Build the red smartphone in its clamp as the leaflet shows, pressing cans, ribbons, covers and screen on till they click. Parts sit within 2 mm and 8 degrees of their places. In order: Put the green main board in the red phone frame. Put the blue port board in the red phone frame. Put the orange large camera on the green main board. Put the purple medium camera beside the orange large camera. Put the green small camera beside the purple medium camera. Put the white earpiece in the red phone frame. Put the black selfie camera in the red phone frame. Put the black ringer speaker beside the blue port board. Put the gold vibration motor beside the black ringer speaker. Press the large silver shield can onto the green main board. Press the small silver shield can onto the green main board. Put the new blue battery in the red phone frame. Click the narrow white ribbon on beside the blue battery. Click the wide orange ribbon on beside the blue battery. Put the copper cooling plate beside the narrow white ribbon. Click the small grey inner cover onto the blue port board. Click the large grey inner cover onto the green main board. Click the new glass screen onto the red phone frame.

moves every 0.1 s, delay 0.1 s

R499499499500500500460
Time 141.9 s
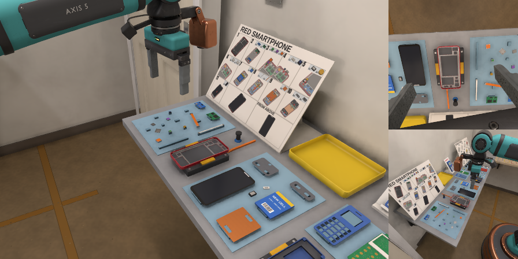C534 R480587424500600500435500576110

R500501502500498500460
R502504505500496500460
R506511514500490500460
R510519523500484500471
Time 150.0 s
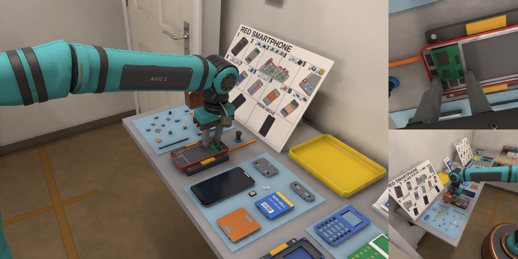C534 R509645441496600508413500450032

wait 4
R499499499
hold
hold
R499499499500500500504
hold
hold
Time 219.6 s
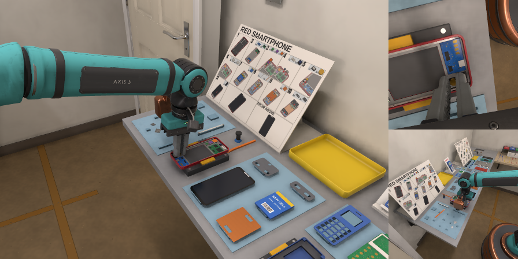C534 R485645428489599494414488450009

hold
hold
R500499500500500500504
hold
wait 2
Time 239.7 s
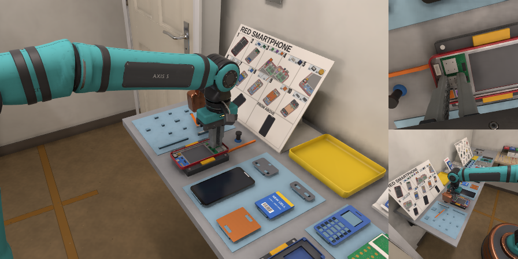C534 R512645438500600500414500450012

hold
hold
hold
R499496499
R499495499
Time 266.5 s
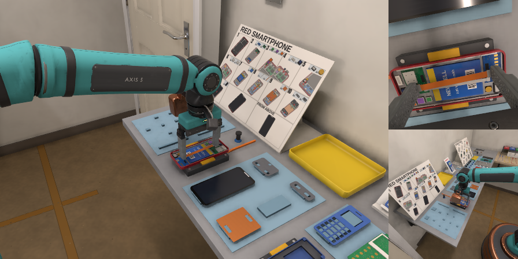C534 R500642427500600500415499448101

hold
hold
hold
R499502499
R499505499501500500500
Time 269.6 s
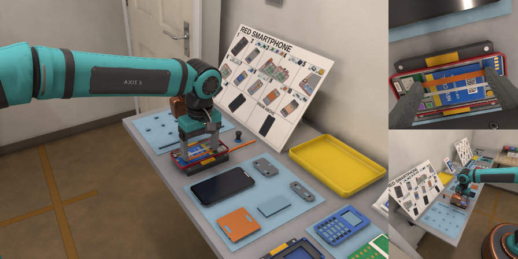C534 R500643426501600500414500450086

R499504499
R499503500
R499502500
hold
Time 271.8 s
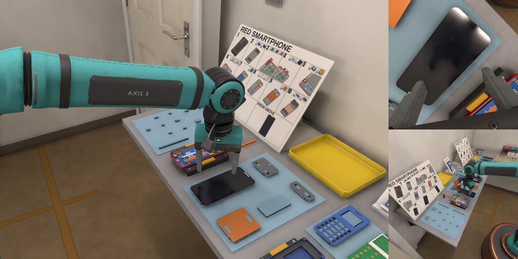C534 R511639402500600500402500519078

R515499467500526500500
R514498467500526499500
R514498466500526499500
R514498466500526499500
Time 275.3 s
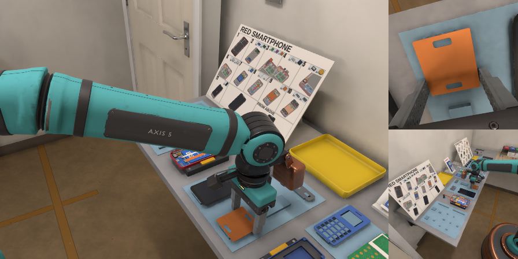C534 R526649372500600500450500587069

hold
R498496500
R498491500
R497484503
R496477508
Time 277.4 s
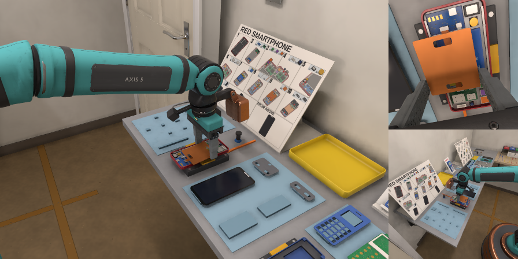C534 R503641430507600503450501586069

R497500505
hold
hold
hold
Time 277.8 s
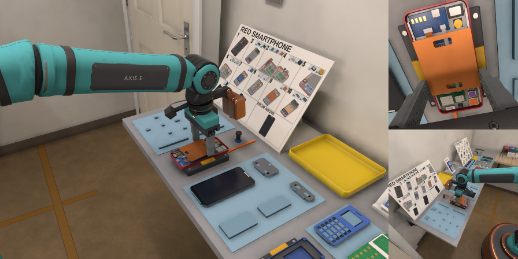C534 R502642432507600504450500586069

hold
hold
R500499499
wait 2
R501501499500501500500
R502503500
R502504500
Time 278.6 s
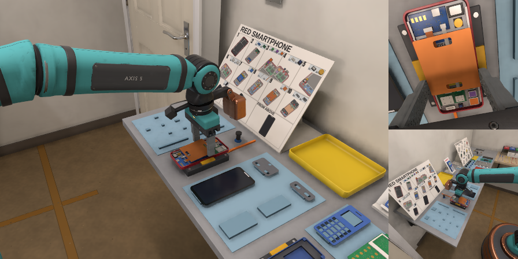C534 R503642432506600504450500587069

R501504500
hold
R499501499
hold
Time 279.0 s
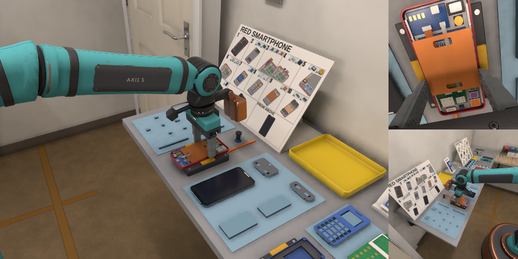C534 R503643432506600504450500587069

R498500499
hold
hold
R498499499
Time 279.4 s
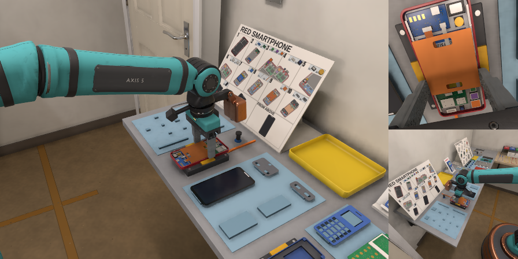C534 R503644432506600504450500587069

hold
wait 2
R499497500
R499496500
hold
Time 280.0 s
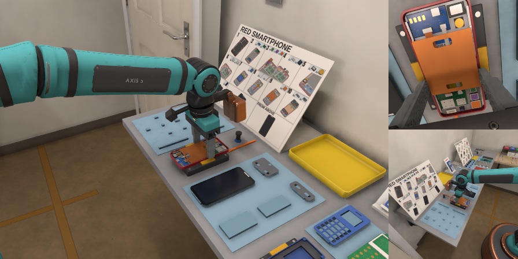C534 R503644432506600504450500587069

hold
hold
R500498499
hold
hold
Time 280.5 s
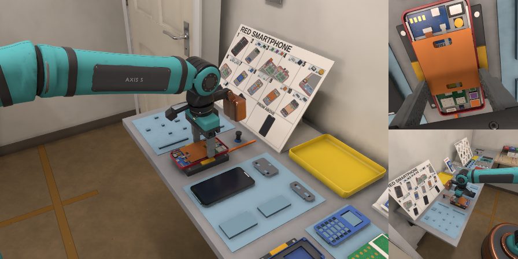C534 R503643432506600504450500587069

hold
R500500501
hold
R500501502
R500501501
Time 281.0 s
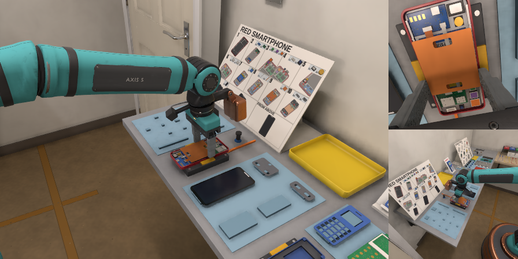C534 R503643432506600504450500587069

hold
R499500499
R498500499
R497499498
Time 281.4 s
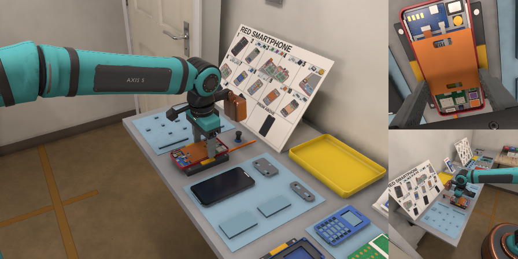C534 R503644432506600504450500587069

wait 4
R499499500
hold
hold
R499497500
R499496499
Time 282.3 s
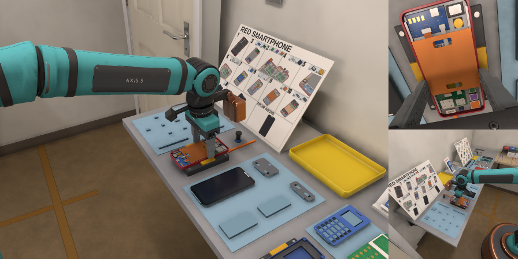C534 R503644432506600504450500587069

hold
R499497499
hold
hold
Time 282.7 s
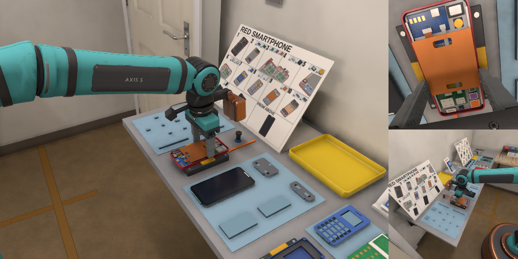C534 R503643432506600504450500587069

R500499500
R501500501
R502501501
hold
R500500500
hold
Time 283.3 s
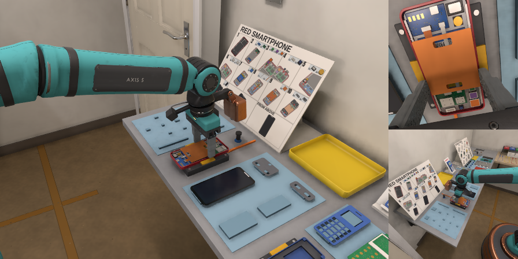C534 R503643432506600504450500587069

R498499499
R497499499
hold
R498499499
hold
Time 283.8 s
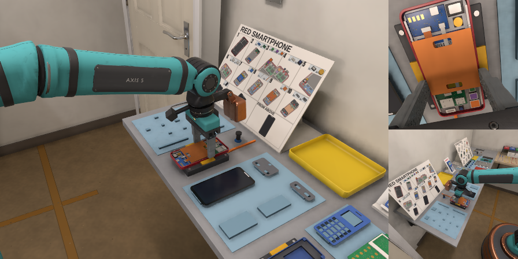C534 R503644432506600504450500587069

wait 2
R499497499
R499496499
hold
R499497500
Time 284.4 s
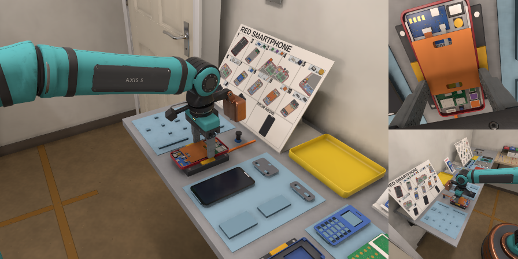C534 R503643432506600504450500587069

hold
R499498500
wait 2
R500500500
R501501500
R501501500500501500500
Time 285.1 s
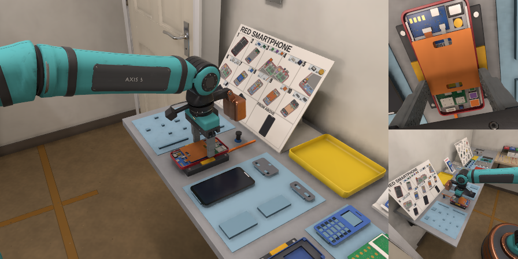C534 R503643432506600504450500587069

R501501500
hold
R499500500
R498500499
hold
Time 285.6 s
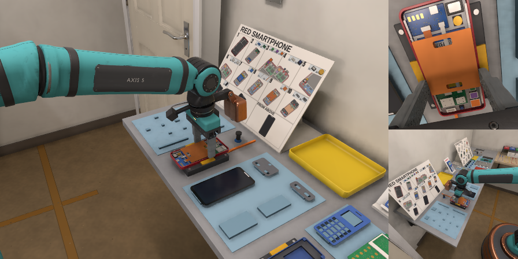C534 R503644432506600503451500587069

R497499499
R498499499
hold
hold
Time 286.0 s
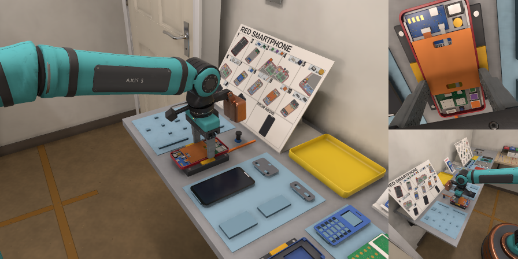C534 R503644432506600504451500587069

hold
R500499500
R501499500
R502498501501500499500
R501498500501500498500
R500498500502500496500
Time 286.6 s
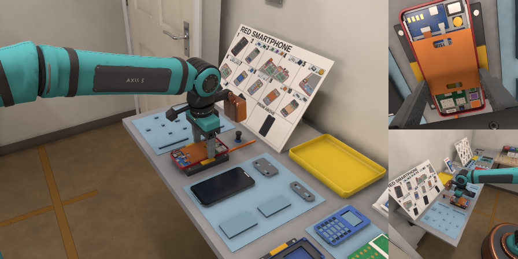C534 R503644432507600504451500587069

R499498499502500496500
hold
hold
R498499499
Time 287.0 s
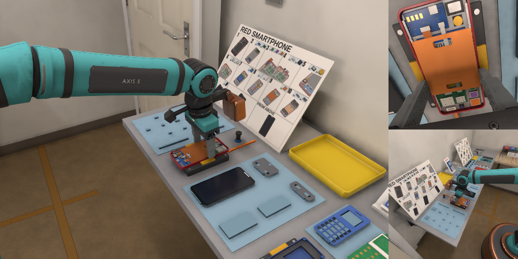C534 R503644432510599506451500587069

hold
R497499499
hold
hold
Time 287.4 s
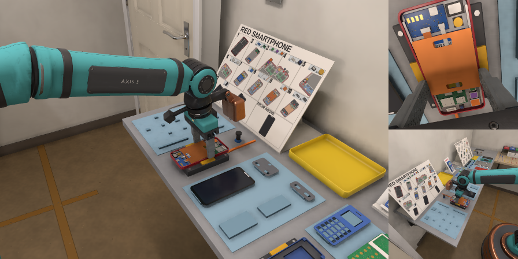C534 R503644432510599506451500587069

hold
hold
R499498499500500500503
hold
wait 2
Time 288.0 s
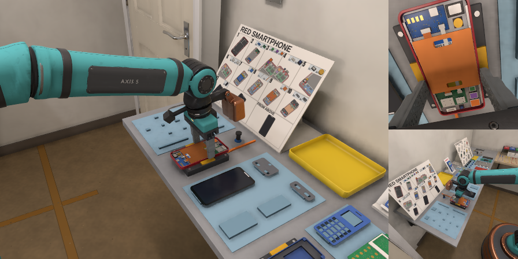C534 R503643432510599506451500587072

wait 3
R499497500
R500494500
R501490499
R503487497
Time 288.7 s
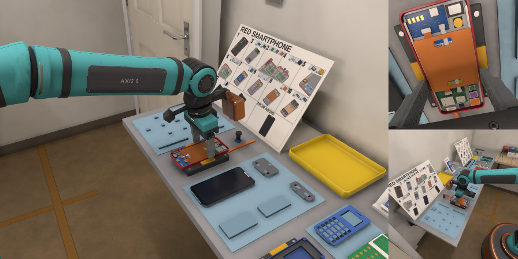C534 R503643432510599506451500587072

R511488492
R522491486500500501505
R536495478499500502500
R547497470499500503500
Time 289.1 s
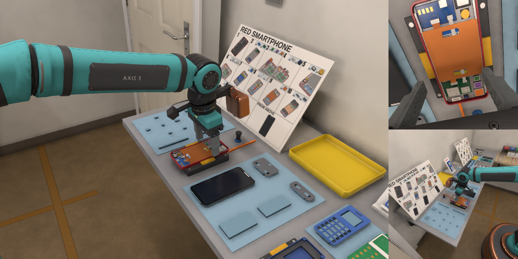C534 R508640429510599506451500587077

R554498465498499503500
R559499462
R560499461498499502500
R561499461498500502500
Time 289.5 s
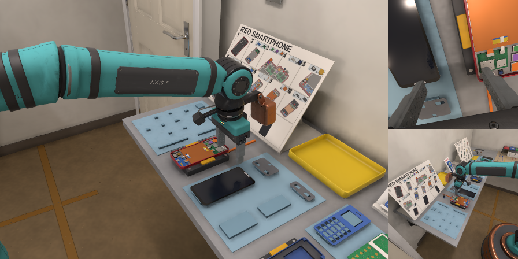C534 R525639419506600504450499587077

R561499461498500502500
R561499462498500502500
R561501462498500502500
R560504462498500503500
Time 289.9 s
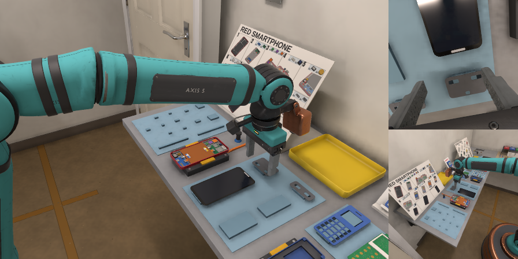C534 R544639407504600503450499587077

R556507464
R551510467498500502500
R539509474
R528508481498500501500
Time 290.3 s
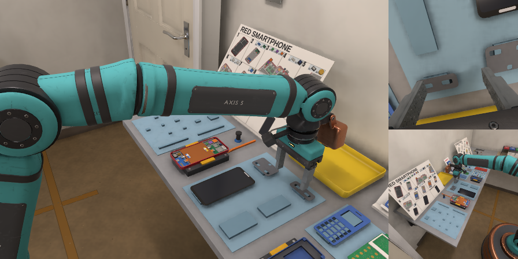C534 R560642398501600501450499587077

R515505490
R507502495
hold
hold
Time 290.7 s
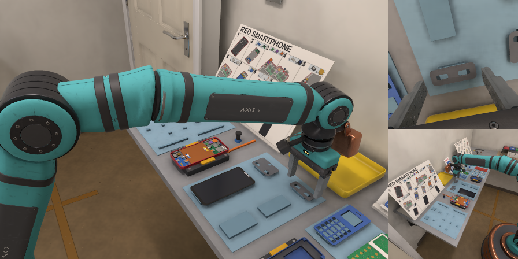C534 R565644395500600500450500587077

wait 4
R498498501
hold
hold
R498503501
R498507500500499500500
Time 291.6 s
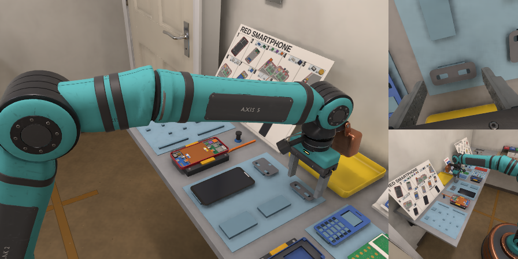C534 R565644395500600500450500587077

R498511500
R498511500
R498509500
R498506500
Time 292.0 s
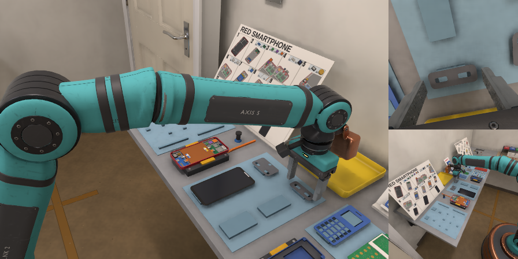C534 R565647395500600500450500586077

hold
hold
hold
hold
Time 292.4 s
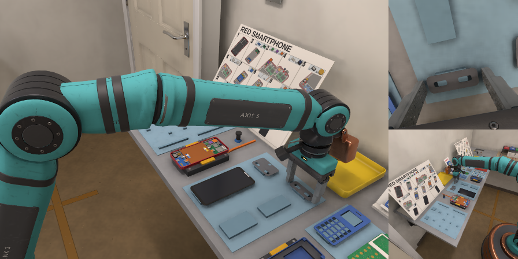C534 R565649395500600500450500586077

R499498500500500500490
hold
hold
hold
R499496501
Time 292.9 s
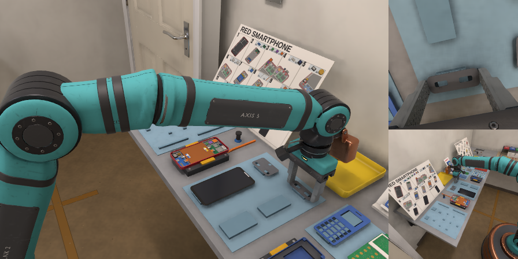C534 R565649395500600500450500586069

R499491501
R496484502
R490477503
R478475507
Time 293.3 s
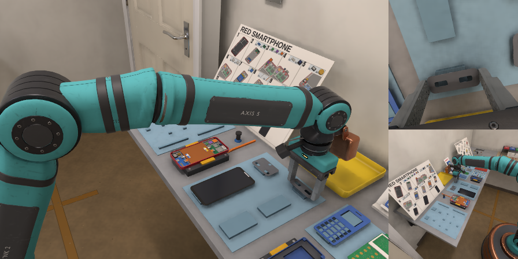C534 R565645395500600500450500586069

R463476512
R449482518
R438488522
R431494525
